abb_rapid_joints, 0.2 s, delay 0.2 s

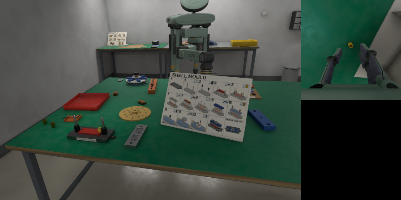R joints 39 94 -89 54 -93 82 -62, 935 -152 77, 20 -5 -98, 95 -22 21, 51. Torso joints 608. Base. Camera 2048 -587 552, -92 8 -38, 10 99 -5
MoveAbsJ [38.7,93.6,-89.3,53.5,-93.4,82.1,-61.7], vmax, fine, tool0;
g_MoveTo 50.6;
Set_torso [607.8];
Set_base [0.0,0.0,0.0];

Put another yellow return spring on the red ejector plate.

MoveAbsJ [37.2,90.8,-90.5,50.3,-94.2,79.4,-63.2], vmax, fine, tool0;
g_MoveTo 30.6;
Set_base [-0.1,-0.1,0.0];
